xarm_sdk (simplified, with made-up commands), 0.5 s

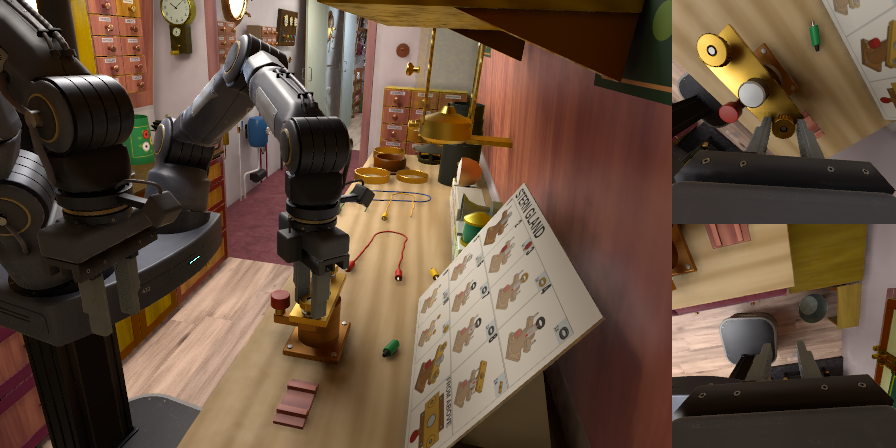R 372 -315 155, -1 0 -100, 6 -100 0, 33. L 532 -131 109, 0 0 -100, 82 -57 0, 35. Base. Camera 750 -629 453, -32 87 -38, 93 36 4
right.set_servo_cartesian([372.1, -314.6, 155.1, -179.9, 0.3, 3.6])
right.set_gripper_position(256)
left.set_servo_cartesian([532.5, -131.3, 109.4, -179.9, 0.2, 54.9])
left.set_gripper_position(271)
base.move(0.0, 0.0, 0.0)

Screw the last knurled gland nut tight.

right.set_servo_cartesian([372.1, -314.8, 155.0, -180.0, 0.3, 3.6])
left.set_servo_cartesian([532.5, -131.7, 108.9, -180.3, 0.1, 92.9])
left.set_gripper_position(186)
base.move(0.2, 0.0, 0.0)
